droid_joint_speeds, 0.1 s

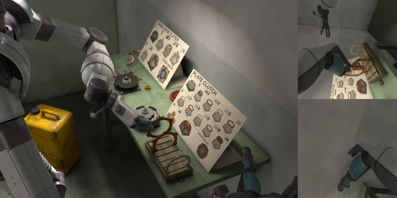R joints 22 34 32 95 79 -52 62, 700 -600 1231, 66 74 11, 74 -62 -24, 119, tips 21 -14 152, 30 130 154, 6 130 155. L joints 64 31 -93 130 -11 -66 19, 507 -125 1001, 80 4 -60, -18 97 -18, 0, tips 21 -50 153, 25 -67 154, 9 -55 80. Torso joints 560. Camera 264 -1004 1827, 21 77 -61, 96 -26 0

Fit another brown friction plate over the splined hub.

[0.00, 0.00, 0.00, 0.00, 0.00, 0.00, 0.00, 0.00, 0.000, 0.000, 0.000, 0.000, 0.000, 0.000, 0.000, 0.000, 0.000, 0.29, 0.05, -0.17, 0.12, 0.44, -0.20, -0.54, 1.00, -0.001, -0.039, -0.010, -0.003, 0.030, -0.010, 0.000, 0.000, 0.000, 0.000]
